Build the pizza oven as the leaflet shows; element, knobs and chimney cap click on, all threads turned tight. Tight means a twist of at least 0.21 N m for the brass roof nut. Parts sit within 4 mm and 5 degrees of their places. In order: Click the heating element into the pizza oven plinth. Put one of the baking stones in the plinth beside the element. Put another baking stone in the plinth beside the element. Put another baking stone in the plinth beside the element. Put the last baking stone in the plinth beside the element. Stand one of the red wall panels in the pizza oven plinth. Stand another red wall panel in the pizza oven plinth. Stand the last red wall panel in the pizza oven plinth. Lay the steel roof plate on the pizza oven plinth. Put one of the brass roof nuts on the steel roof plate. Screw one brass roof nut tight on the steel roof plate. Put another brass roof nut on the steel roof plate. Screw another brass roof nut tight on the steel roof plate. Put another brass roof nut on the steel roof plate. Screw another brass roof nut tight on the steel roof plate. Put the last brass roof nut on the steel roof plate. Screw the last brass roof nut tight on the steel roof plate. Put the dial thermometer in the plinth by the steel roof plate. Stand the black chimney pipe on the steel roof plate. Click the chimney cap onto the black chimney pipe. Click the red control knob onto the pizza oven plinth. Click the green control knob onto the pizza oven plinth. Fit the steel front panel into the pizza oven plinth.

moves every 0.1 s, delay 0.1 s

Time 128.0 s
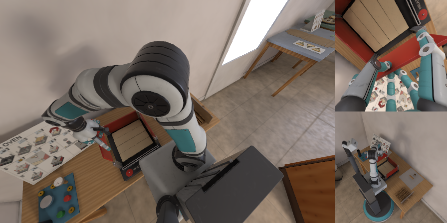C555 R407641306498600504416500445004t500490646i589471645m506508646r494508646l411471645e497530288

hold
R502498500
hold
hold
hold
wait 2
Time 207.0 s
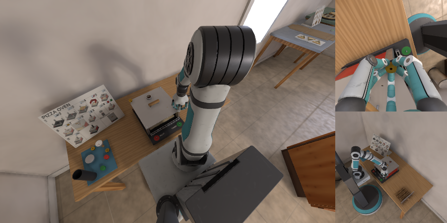C555 R522663372500600500423500436021t500481645i518493645m511515645r490515645l482494646e523527301

R501499501500554500500
R501499501500554500500
R501500501501554500500
R501499500501554500500
R501499500500553500500
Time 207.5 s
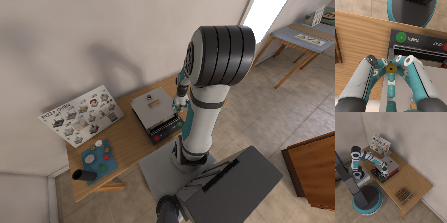C555 R522664372500600501404500529021t500481645i518493645m512514645r490515645l482494645e523527301

R501500500500553501500
R501499500500553501500
R501499500500553500500t500513493i483503491m485485488r508487491l520504489
R501500500500553500500
R501499500500553500500
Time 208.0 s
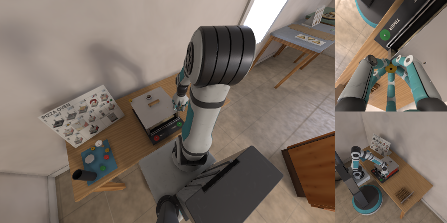C555 R522664372500600500471500596021t500481645i518493645m511514645r490514645l482494646e523527301

R501499500500553500500
R500500500501553500500
R500499500501553500500
R500499500500553501500
R500500500500553501500
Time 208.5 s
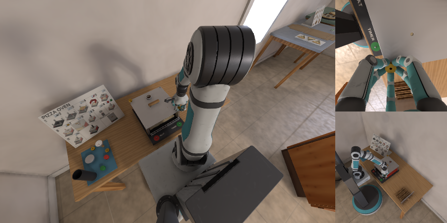C555 R522664372501600500564499577021t500481645i518493645m510514645r489514645l482493646e523527301

R500500500501553500500
R500499500501553500500
R500499500500553500500
R500499500500553501500
R500499500501553500500m487485488r510488491l520506487
